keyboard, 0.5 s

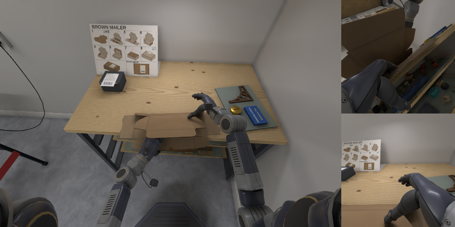R 106 530 459, -62 70 34, 25 -23 94, 96, tips 18 -11 123, 21 106 124, 4 107 126, -13 107 122, -28 104 102. L -39 655 333, 39 68 62, -37 74 -57, 96, tips 15 10 123, 21 -105 124, 4 -106 125, -13 -104 122, -28 -104 102. Base. Head 0 52. Camera 1473, 0 79 62, 100 0 0

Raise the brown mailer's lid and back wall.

R> a5 r12 w25 k3 q6 j2 x18 thumb 1 15 3 index 0 -17 2 middle 0 -12 1 ring 0 -13 0 little 0 -9 4 L> x12 thumb 1 -1 1 ring 0 -4 -2
